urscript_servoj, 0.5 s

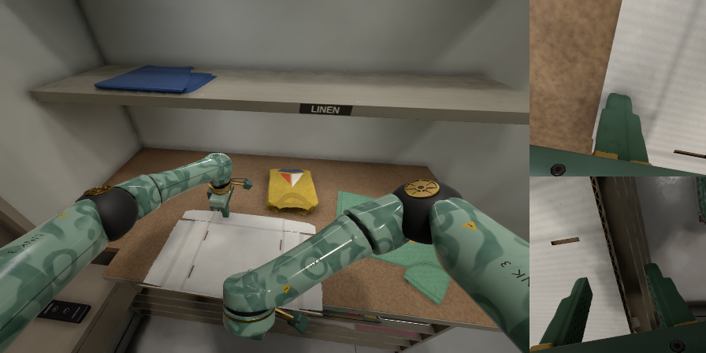R joints 87 -2 -117 110 -152 95 7, 325 38 41, 29 -2 -96, -95 4 -29, 51. L joints 76 16 -85 44 102 -89 -37, 604 191 15, 0 0 -100, -100 4 0, 0. Torso joints 337. Base. Head 6 40. Camera 150 8 582, 76 7 -64, 10 -100 0
servoj([1.5254, -0.0403, -2.0429, 1.9272, -2.6573, 1.6504, 0.1217]) # right
rq_move(137) # right
servoj([1.3191, 0.2806, -1.4878, 0.7738, 1.7884, -1.5552, -0.6418]) # left
rq_move(255) # left
set_torso([0.337])
set_base([0.000, 0.000, 0.0000])
set_head([0.0981, 0.7014])

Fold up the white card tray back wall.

servoj([1.5245, -0.0404, -2.0432, 1.9260, -2.6567, 1.6496, 0.1213]) # right
rq_move(149) # right
servoj([1.3115, 0.2694, -1.4876, 0.7497, 1.7845, -1.5457, -0.6580]) # left
set_base([0.000, 0.000, -0.0002])
